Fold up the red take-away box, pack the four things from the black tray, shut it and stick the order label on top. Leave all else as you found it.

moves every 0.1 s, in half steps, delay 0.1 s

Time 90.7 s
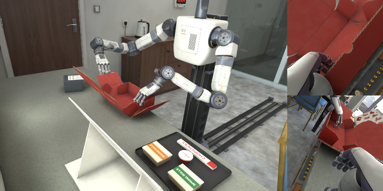C526 R444622572505599490547489413052t515513624i521580626m504580625r487581622l472583609e484594649 L510638505496600498594505533083t515502625i521405625m504402624r488409622l473408608e610626504

R498500498 Lt500502500
Rm500500501
hold
Li500500501
R498502498
R500502494500498500500
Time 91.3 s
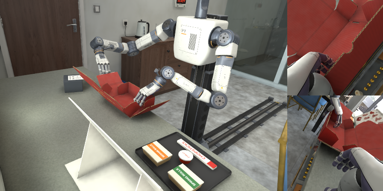C526 R445622571505599490547489413052t515513624i521580626m504581626r487581622l472583609e484594649 L510638505496600498594505533086t515505625i521405626m504402624r488409622l473408608e610626504

R514500475500492500500
R527496454500486498500 Li500501500
R536494438502482498500
R538494436502482500500
R538494438500482500500
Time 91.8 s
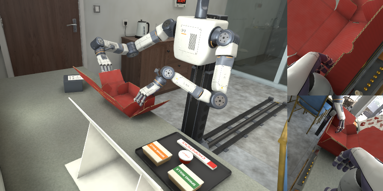C526 R450621563506599491555489417052t515513624i521580626m504580626r487581622l472583609e483595644 L510638505495600498594505533086t515505625i521405626m504402624r488409622l473408608e610626504

R538492440498484500500
R538488440498490498500m500500499
R540486442496496496500
R538480446
R537472450496500498500
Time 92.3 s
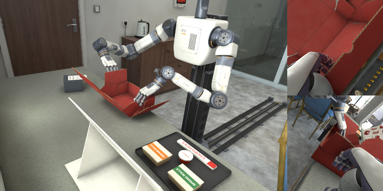C526 R460617549508599490562487423051t515513624i521580626m504580625r487581622l472583609e482597634 L510638505495600498594505533086t515505625i520405626m504402624r488409622l473408608e610626504

R533464452498500498500m500501500
R533462452496500496500
R535476450491500491500m500503501
R540498446485500487500m499504501
R538524446479500483500m499505501
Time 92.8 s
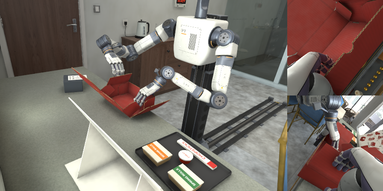C526 R470610538512598485562481424050t515513624i521579626m504578625r487581622l472583609e482597627 L510638505496600498594505533086t515505625i520405626m504402624r488409622l473408608e610626504

R533538452477500480500
R518538473485500487500i500504500
R503530492492500493500
R494516502i500504500m501502501
hold
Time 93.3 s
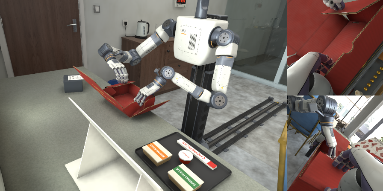C526 R476615531522594473559465427053t515513624i521580625m503582625r487581622l472583609e487604624 L510638505495600498594505533086t515505625i520405626m504401624r488409622l473408608e610626504

Ri500501500
Ri500499500m500499500
Ri500498500
Rm500498500 L506498500t500501500i501499500m500502501r500499500l500499500
L514454505t500504499i501495500m500498501r500493500l500494497
Rm501497500 L512408507t500506499i500492499m500495501r500490500l500491496
L502378502t500507498i500491498m500492500r500487500
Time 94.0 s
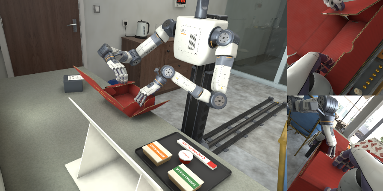C526 R475616531522593472559465427053t516513624i521580625m504583625r487581622l472583609e488605624 L511636505498600499594502533088t515506625i521403626m504402625r488408622l473407608e608625504

Rm500496500 L485382491500498500500r500490500l500493497e423456451
Rt499500500 L462392475498496506500l499494497e421448445
L444404460495492510500i500499500e428438441
L437414456495492512500e435436450
Rt499500500 L433418454495492512500e441436456
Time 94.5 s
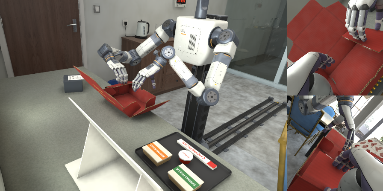C526 R475616531522594473559465427052t515513624i521580625m504581625r487581622l472583609e488605624 L506609502495600498593505536096t515512623i521394624m504394625r488393622l472397603e591615493

L431420453495492512500e447430454
L431420453495490514500e448432463
L431422453495490514500e454428461
L429424453495492514500e458428465
L425426449493494516500e460432475
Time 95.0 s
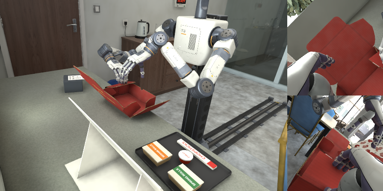C526 R475616531522594473559465427052t515513624i521580625m504580625r487581622l472583609e488605624 L489589490486599493589516542096t515513623i521394624m504394625r488393622l472396602e578599483

L421434447491496515500e465434480
L417440449491498517500e469434482
Rt499500500 L413450444493500516500e469440490
Rm499498499 L410462438493500516500e466450502
L408488434495500512500
